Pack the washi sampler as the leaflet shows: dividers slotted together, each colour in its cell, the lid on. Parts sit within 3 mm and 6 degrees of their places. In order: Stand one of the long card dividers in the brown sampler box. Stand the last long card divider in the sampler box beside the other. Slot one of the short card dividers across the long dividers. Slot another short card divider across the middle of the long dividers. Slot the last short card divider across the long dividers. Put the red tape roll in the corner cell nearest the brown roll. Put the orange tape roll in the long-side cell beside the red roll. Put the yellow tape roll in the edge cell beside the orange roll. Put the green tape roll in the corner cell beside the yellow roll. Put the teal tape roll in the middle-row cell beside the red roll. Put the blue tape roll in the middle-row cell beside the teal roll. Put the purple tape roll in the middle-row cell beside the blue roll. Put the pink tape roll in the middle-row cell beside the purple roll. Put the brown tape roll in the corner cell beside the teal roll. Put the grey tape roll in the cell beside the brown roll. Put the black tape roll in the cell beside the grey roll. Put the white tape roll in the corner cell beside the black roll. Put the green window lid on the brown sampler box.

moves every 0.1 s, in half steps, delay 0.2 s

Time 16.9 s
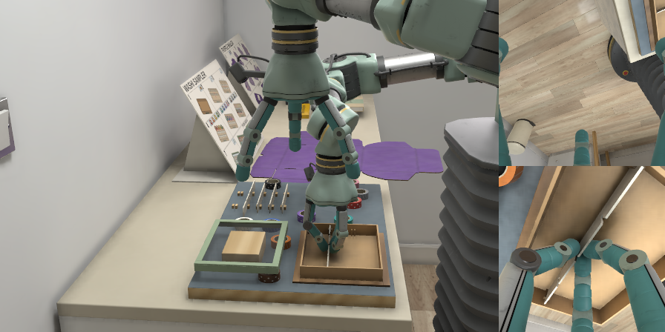C519 R533632522499600499599501485005t500488647i508506646m492506646e547566592 L513567454500600500504500600142t500582647i571459647m429459647e566522410

R504480501t500497500m495502501
R503472503i504501501
R502470504
R495474514m499500500
R488480530501500499500
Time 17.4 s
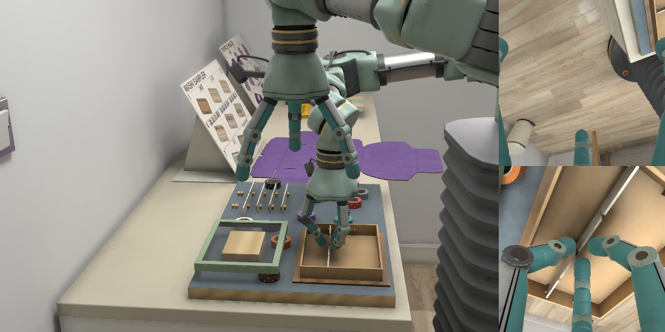C519 R533629523499600499599501485015t500484646i514508646m487508646e546563593 L513567454500600500504500600142t500582647i571459647m429459647e566522410

R473486560
R460488586
R453490604
R452492609
R452494609
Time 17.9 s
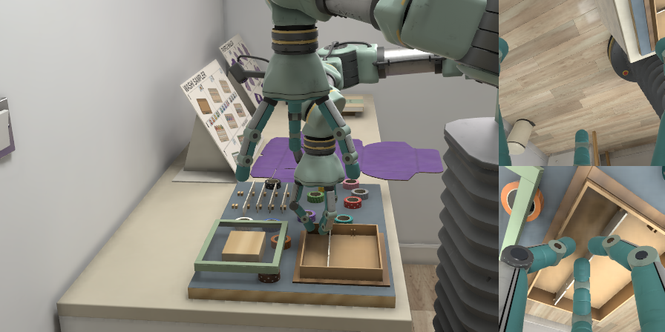C519 R527626534499600499599501485016t500484646i514508647m486508646e548560600 L513567454500600500504500600142t500582647i571459647m429459647e566522410

R450496607
R449496606
R450498607
R449500609
R449504609
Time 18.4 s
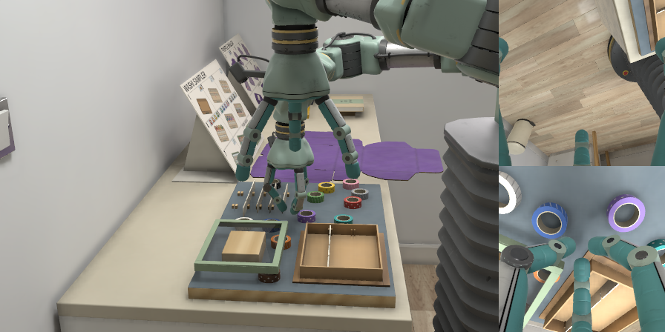C519 R514625560499600499599500486016t500484646i514508647m486508646e555557618 L513567454500600500504500600142t500582647i571459647m429459647e566522410

R449504609
R450506607501500499500
R449506606
R453508602
R464508582501500501500
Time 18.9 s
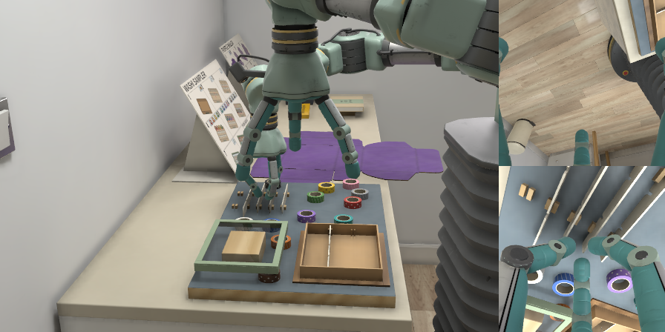C519 R502627584501600499599499486016t500484646i514508647m486508646e559556625 L513567455500600500504500600142t500582647i571459647m429459647e566522410

R477512556
R488516527
R496522510
R501522501
R504518498
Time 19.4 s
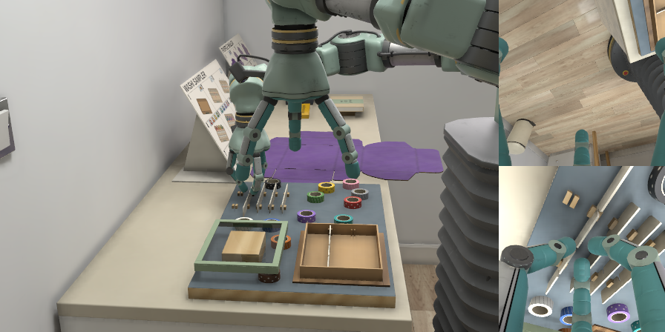C519 R495630596500600500599500486016t500484646i514508647m486508646e559557626 L513567455500600500504500600142t500582647i571459647m429459647e566522410

R503510500
hold
hold
hold
hold
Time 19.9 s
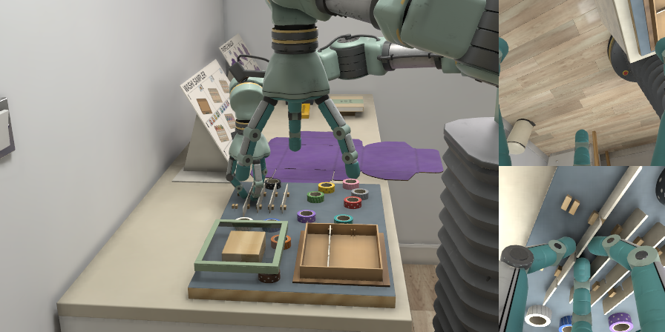C519 R496633596500600500599500486016t500484646i514508647m486508646e559560625 L513567455500600500504500600142t500582647i571459647m429459647e566522410

hold
hold
R504496498
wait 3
Rt500504500i496498500m503498500
Rm504498500
Rt500505500i495498500m504498500
Rt500505500i495497500m504498500
Rt500505500i495497500m504498500
Rt500499500i495497500m504497500
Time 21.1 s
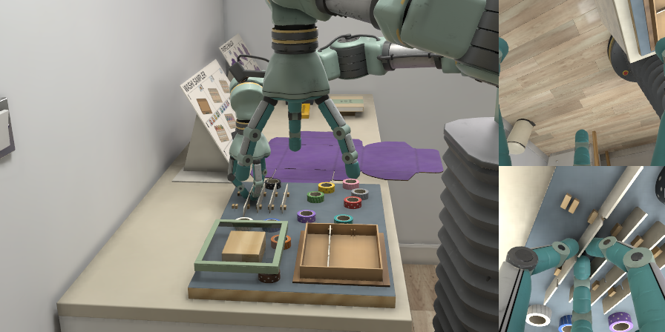C519 R496633596500600500599500486008t500488646i510506647m490506646e559560625 L513567455500600500504500600142t500582647i571459647m429459647e566522410

Rm504497500
Rt500504498i496497497m503498498
Rt500510496i491494493m509495494
Rt500515493i485491489m514492490
R503496500t500515492i483490488m516491489
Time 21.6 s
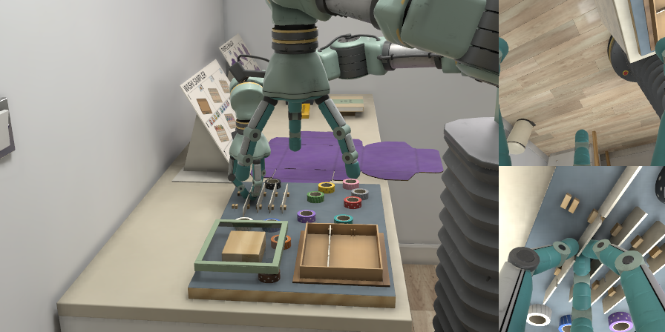C519 R496633596500600500599500486002t500489647i506504647m493504647e559560625 L513567455500600500504500600142t500582647i571459647m429459647e566522410

R503488500
R504478498
R504468498
R506462497
R511464488
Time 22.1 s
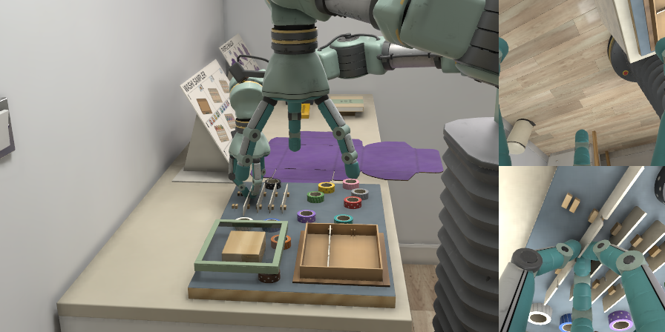C519 R496631596500600500599500486000t500491646i505504646m494504646e559558626 L513567455500600500504500600142t500582647i571459647m429459647e566522410

R521472473500498500500
R540478441500496500500
R556480412500494500500
R568482396500494500500
R571484391500494500500
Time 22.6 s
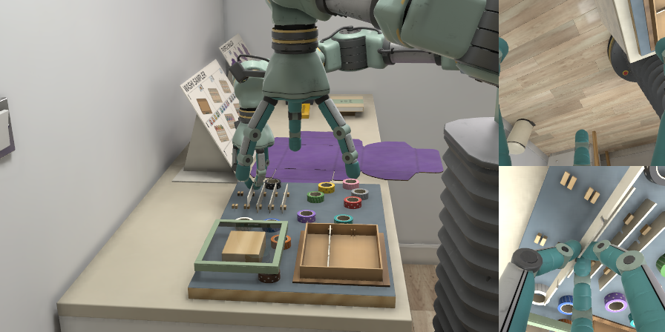C519 R500625589500600500599500487000t500491646i505504646m494504646e560555627 L513567455500600500504500600142t500582647i571459647m429459647e566522410

R571490391
R571494391499494499500
R572498392499494499500
R572498392499494499500
R572498392500494500500
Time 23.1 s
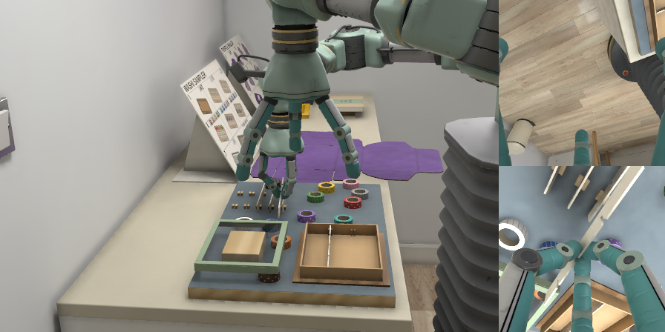C519 R516623565500600500600500491000t500491646i505504646m494504646e556555621 L513567455500600500504500600142t500582647i571459647m429459647e566522410

R572498392500494500500
R571498391500494500500e467522424
R569500392499494499500
R571502394499494499500
R570504398499494499500
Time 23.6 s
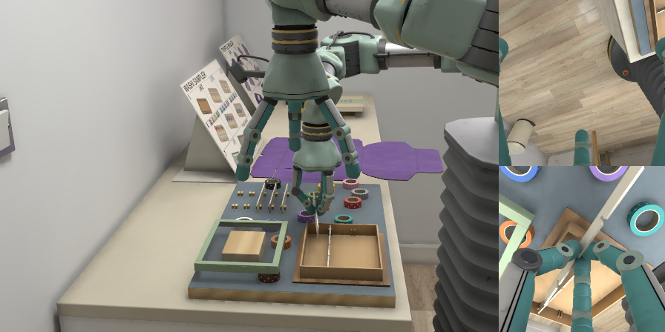C519 R532623540499600500600501496000t500491646i505504646m494504646e549558606 L513567454500600500504500600142t500582647i571459647m429459647e566523410

R556506418
R538508445
R519506474
hold
R503498500
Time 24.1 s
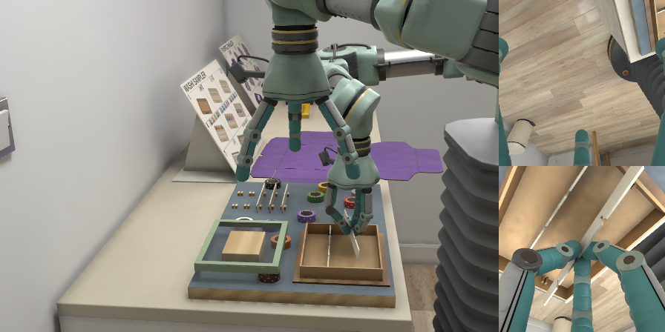C519 R545625521500600500600500499000t500491646i505504646m494504646e546561591 L513567454500600500504500600142t500582647i571459647m429459647e566522410

hold
hold
R500502503499498499500
R499508504497500497500
R499510504497506497500
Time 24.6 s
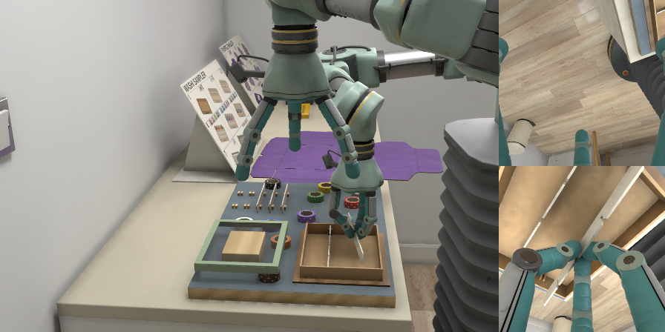C519 R545625521500600500600500499000t500491646i505504646m494504646e546562591 L513567454500600500504500600142t500582647i571459647m429459647e566522410

R501508501499512499500
R503506500500518500500
R503506500500520500500
R503504500500516500500
R503502503500510500500
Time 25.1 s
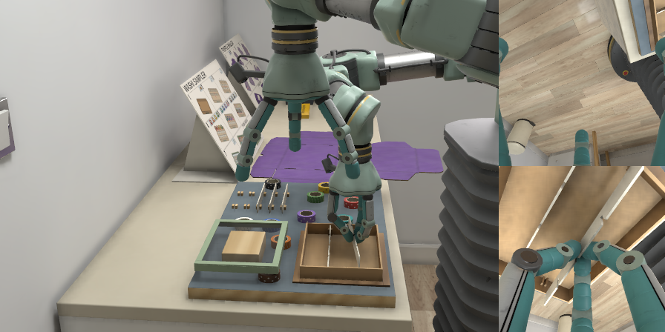C519 R545627521502600499600498492000t500491646i505504646m494504646e546565592 L513567454500600500504500600142t500582647i571459647m429459647e566522410

R503500503
R503502503
R501504501
R501508501
hold
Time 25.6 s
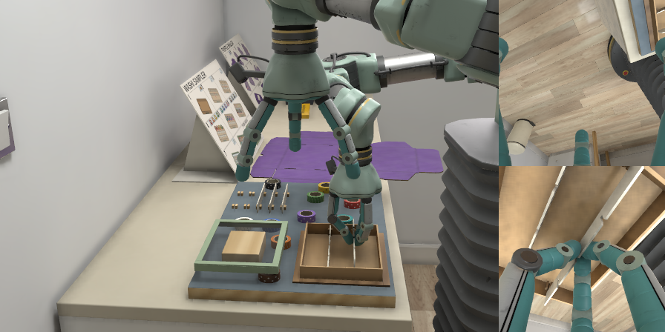C519 R545629521502600499599498486000t500491646i505504646m494504646e546566592 L513567454500600500504500600142t500582647i571459647m429459647e566522410

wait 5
R503498503
hold
hold
R501504501
R501510501500502500500
R501514501
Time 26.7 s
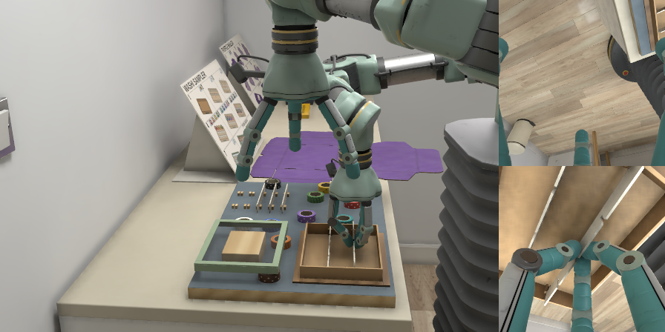C519 R545630521502600499599498486000t500491646i505504646m494504646e547567592 L513567454500600500504500600142t500582647i571459647m429459647e566522410

R503512503
hold
R503502503
hold
hold
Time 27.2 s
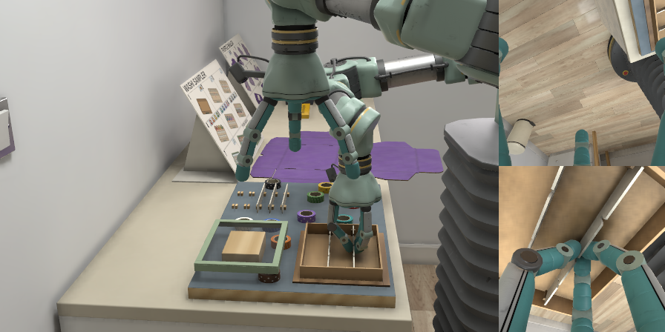C519 R545632521502600499599498485000t500491646i505504646m494504646e547568592 L513567454500600500504500600142t500582647i571459647m429459647e566522410

R501498501t500507497i492495495m508495495
Rt500500501i499500500m501500500
Rt500498500i501501500m499501500
R503498503t500498500i502501500m498501500
Rt500497499i503501499m497501499
R501496501t500494499i506503499m495503499
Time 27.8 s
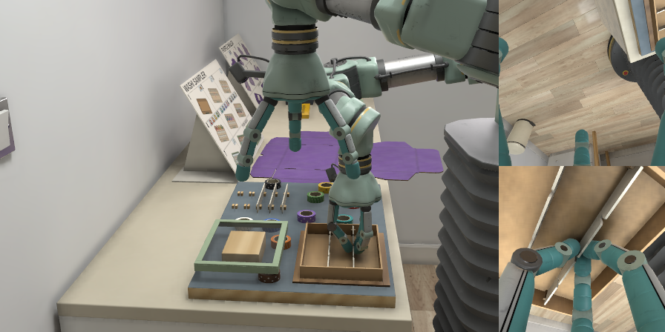C519 R545632521502600499599498485003t500489647i507505647m493505647e547568592 L513567454500600500504500600142t500582647i571459647m429459647e566522410

R501488501i506503500m495502500
R501480501t500498500m496502501
R503472503
R502468504i501500500
R496472513m499500500
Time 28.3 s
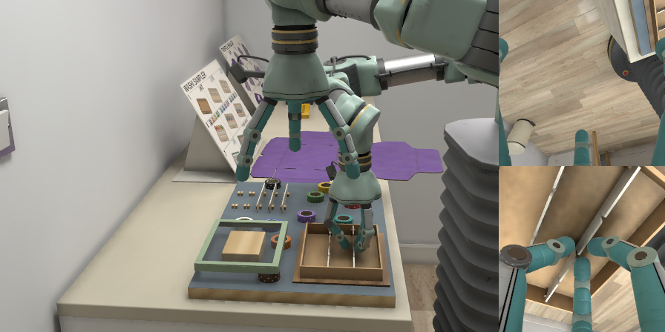C519 R545630521502600499599498485015t500484646i513508646m487508646e547567592 L513567454500600500504500600142t500582647i571459647m429459647e566522410

R487480529
R470486560
R455490587
R446492603
R443492606
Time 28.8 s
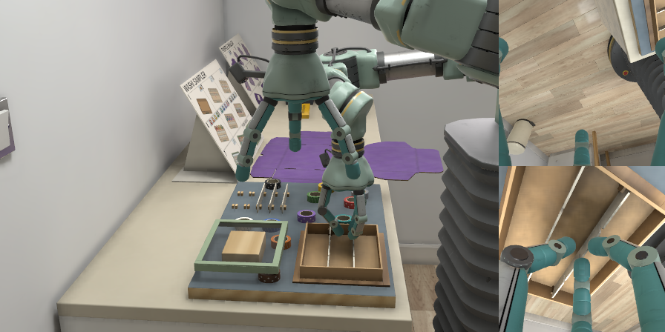C519 R540626530502600499599498485016t500484646i513508646m486508646e548563600 L513567454500600500504500600142t500582647i571459647m429459647e566522410

R443492606
R443494606501500501500
R443498606
R443498606
R445500607501498501500
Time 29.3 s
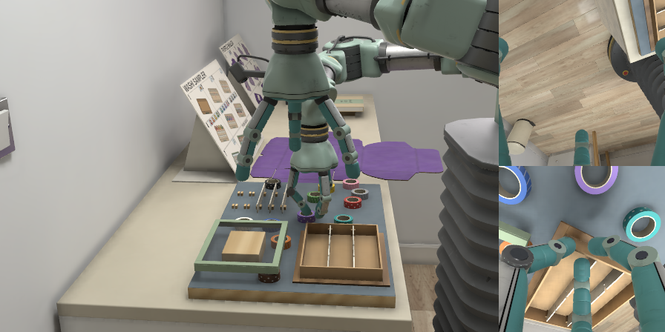C519 R526625554502600499599498485016t500484646i513508646m486508646e555559618 L513567454500600500504500600142t500582647i571459647m429459647e566522410

R442502608
R443506606
R443506606500500503500
R443508606
R446508603
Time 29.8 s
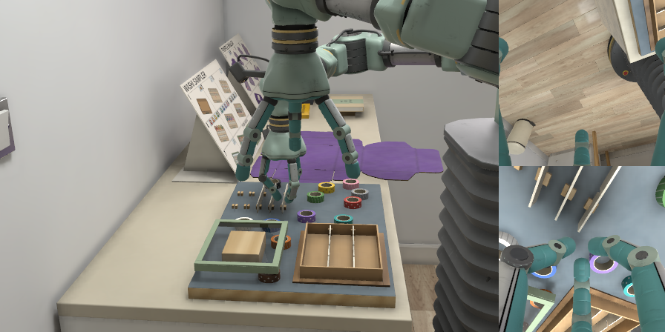C519 R513626575501600499599499486016t500484646i513508646m486508646e560557626 L513567455500600500504500600142t500582647i571459647m429459647e566522410

R458508582503500503500
R473510554
R488512527
R496516510
R501518501
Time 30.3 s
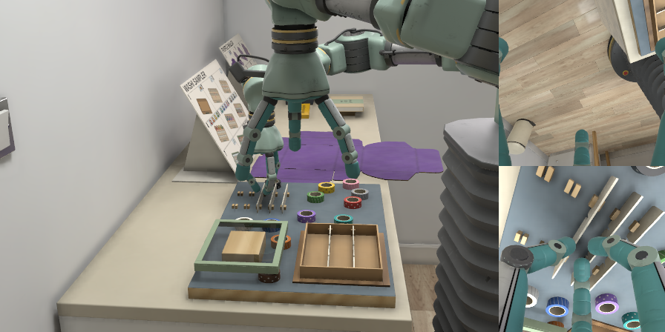C519 R502629594500600500599500486016t500484646i513508646m486508646e562557630 L513567455500600500504500600142t500582647i571459647m429459647e566522410

R501518499
hold
hold
R503498500
hold
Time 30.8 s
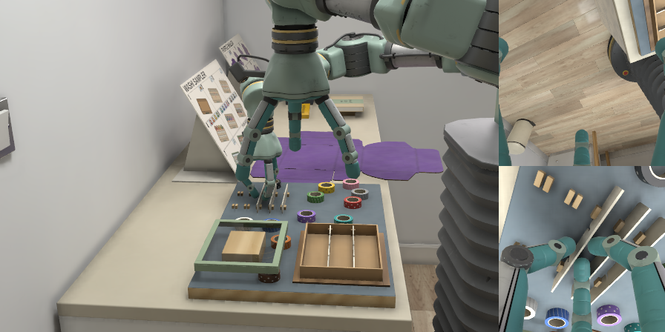C519 R502633594500600500599500486016t500484646i513508646m486508646e562559630 L513567455500600500504500600142t500582647i571459647m429459647e566522410

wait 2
Rt500504500i497498500m503498500
Rt500505500i496498500m504498500
Rt500505500i496498500m504498500
Rt500505500i496497500m504498500
Rt500505500i496497500m504498500
Rt500499500i496497500m504497500
Ri495497500m500499500
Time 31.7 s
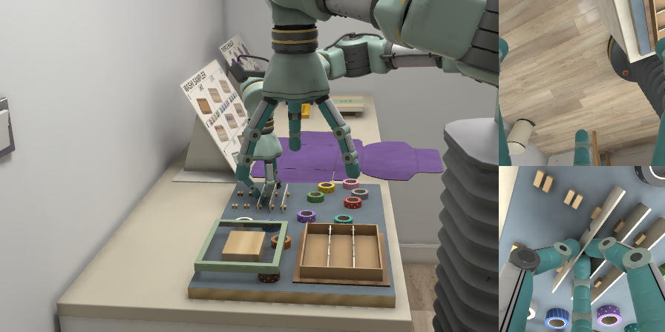C519 R502633594500600500599500486006t500490647i509506647m491506647e562559630 L513567455500600500504500600142t500582647i571459647m429459647e566522410

Rt500505497i496497497m504497497
Rt500511495i491494493m510494493
Rt500516493i486491489m516491490
R503496500i485490489m515491490
R503488500
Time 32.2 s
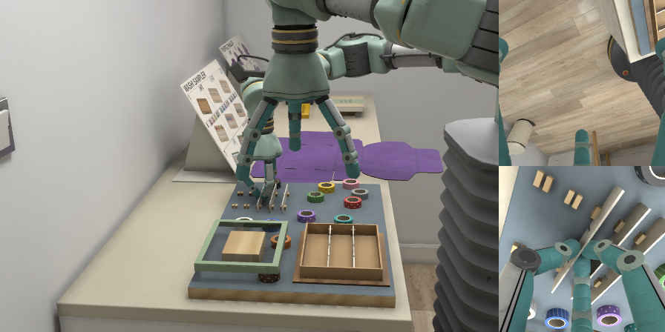C519 R502633594500600500599500486000t500491646i506504646m493504646e562559630 L513567455500600500504500600142t500582647i571459647m429459647e566522410

R503478500
R503468500i486491490
R504462498
R507468490500496500500t500514492
R512478476500488500500
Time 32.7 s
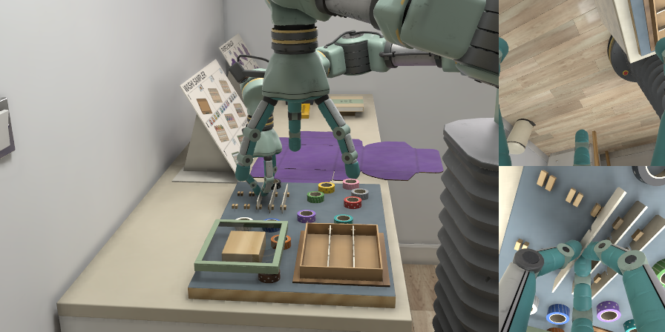C519 R502629594500600500599500486000t500492647i506505646m494505646e562557630 L513567455500600500504500600142t500582647i571459647m429459647e566522410

R521486451500476500500
R529488431500466500500
R535488417500462500500
R536486413500460500500
R537486411499458499500
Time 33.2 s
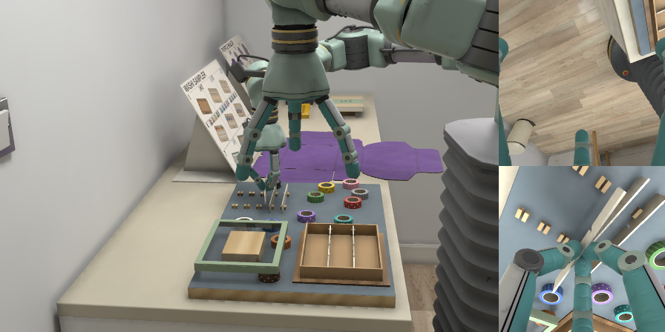C519 R505625587500600500600500498000t500492646i506505646m494505646e561555629 L513567455500600500504500600142t500582647i571459647m429459647e566522410

R536488413499458499500
R536490413499458499500
R536492413500460500500
R536492413500460500500
R536494413500460500500
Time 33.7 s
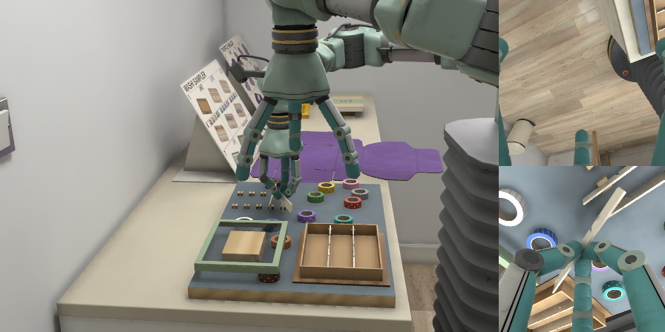C519 R514623565500600500594500533000t500492646i505505646m494505646e556553620 L513567455500600500504500600142t500582647i571459647m429459647e566522410

R537494414500458500500
R537496414499458499500
R537496414499458499500
R536498413497460500500
R535498414499460501500
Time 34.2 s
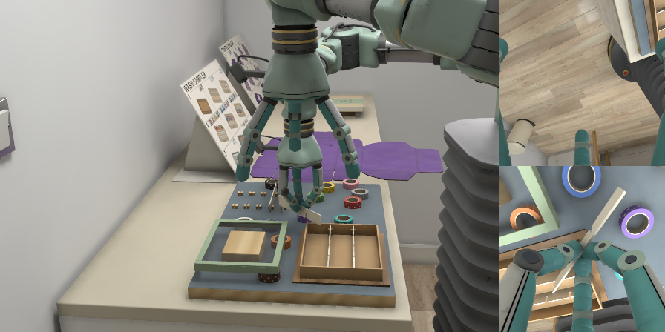C519 R522622545500600500579500562000t500492646i505505646m494505646e550551608 L513567454500600500504500600142t500582647i571459647m429459647e566522410

R536500416499458501500
R536500416500458500500
R537502414500458500500
R536502413500460500500
R535502417499462501500
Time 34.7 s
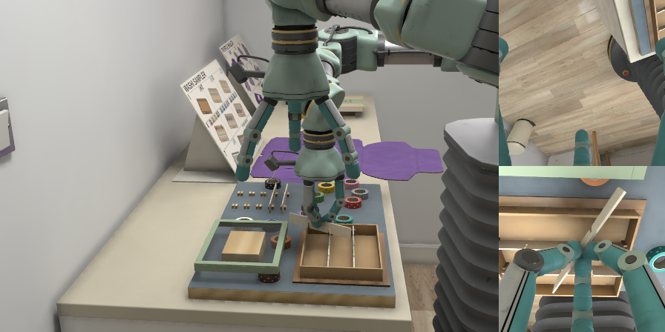C519 R530622526500600500555500584000t500492646i505505646m494505646e545551591 L513567454500600500504500600142t500582647i571459647m429459647e566522410

R528502436499470501500
R520504458500478500500
R512502481499488499500
R507500493
hold
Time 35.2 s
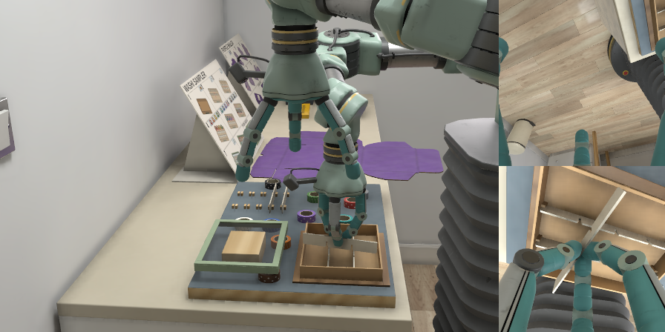C519 R537624510500600500532500595000t500492646i505505646m494505646e544551579 L513567454500600500504500600142t500582647i571459647m429459647e566522410

hold
hold
R500504503497500503500
R500510503
R500512503497496503500
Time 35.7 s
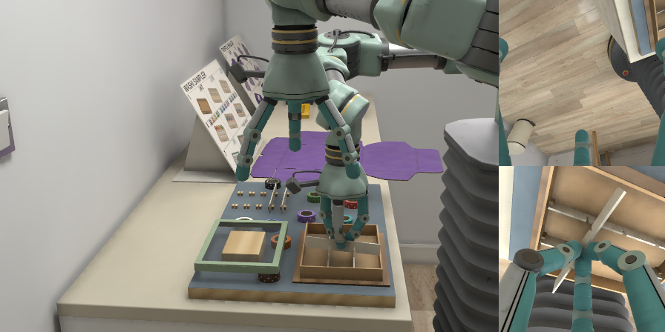C519 R537624510500600499531501595000t500492646i505505646m494505646e544551579 L513567454500600500504500600142t500582647i571459647m429459647e566522410

R500508503499490501500
R501506501499478501500
R501504501500470500500
R501508501500474500500
R501512501
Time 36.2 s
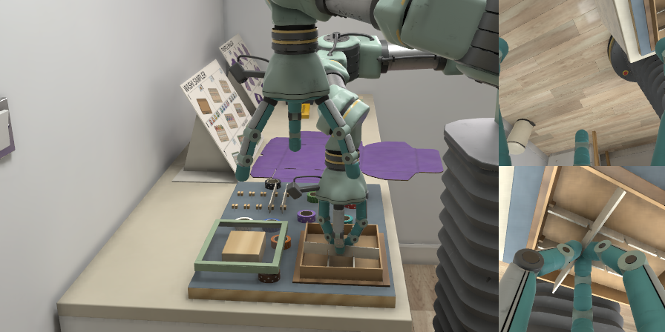C519 R536627510499600498523502597000t500492646i505505646m494505646e544553580 L513567454500600500504500600142t500582647i571459647m429459647e566522410

R503516503
R503518503
R503514503e501524501
R501510501e500518500
hold
